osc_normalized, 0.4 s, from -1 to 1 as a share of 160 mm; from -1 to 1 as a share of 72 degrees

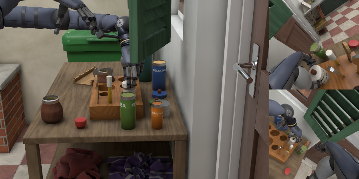R 495 -119 1082, 0 0 -100, 100 0 0, 96, tips 15 -12 123, 21 106 124, 4 106 125, -13 107 122, -28 104 102. L 665 1 858, -1 0 -100, -26 97 0, 42, tips 15 -17 124, 24 -73 126, 6 -74 125, -10 -43 56, -22 -42 51. Base. Camera 660 -1322 1321, 2 94 -35, 100 -3 -1

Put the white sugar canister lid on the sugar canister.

[0.000, 0.000, 0.000, 0.000, 0.000, 0.000, -1.00, 0.000, 0.000, 0.000, 0.000, 0.000, 0.000, 0.000, 0.000, 0.000, 0.000, 0.000, 0.000, 0.000, 0.000, 0.000, -0.003, -0.002, -0.056, 0.000, 0.000, 0.000, 0.43, 0.000, 0.000, 0.000, 0.000, 0.000, 0.000, 0.000, 0.000, 0.000, 0.000, 0.000, 0.000, 0.000, 0.000, 0.000, 0.000, 0.000, 0.000]
